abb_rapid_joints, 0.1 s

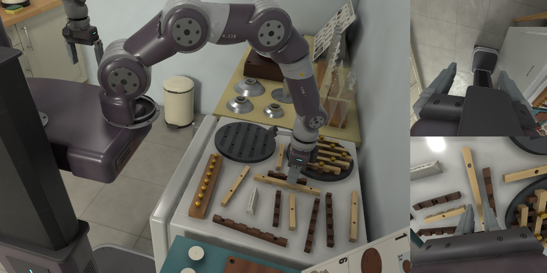R joints 68 52 27 73 0 28 26, 226 -601 50, 0 1 -100, 100 -7 0, 23. L joints -7 15 20 115 0 31 7, 387 147 232, 0 0 -100, 0 -100 0, 94. Torso joints 834. Base. Camera -475 -504 704, 76 19 -62, 27 -96 3
T_ROB_R: MoveAbsJ [68.2,52.4,27.0,73.0,0.1,27.7,26.0], vmax, fine, tool0;
T_ROB_R: g_MoveTo 22.5;
T_ROB_L: MoveAbsJ [-7.1,15.4,19.5,114.6,0.1,30.5,6.9], vmax, fine, tool0;
T_ROB_L: g_MoveTo 94.0;
Set_torso [834.2];
Set_base [0.0,0.0,0.0];

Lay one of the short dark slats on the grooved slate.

T_ROB_R: MoveAbsJ [67.6,52.9,26.6,72.3,0.0,28.5,26.2], vmax, fine, tool0;
T_ROB_R: g_MoveTo 26.6;
Set_base [-0.1,-0.1,0.0];
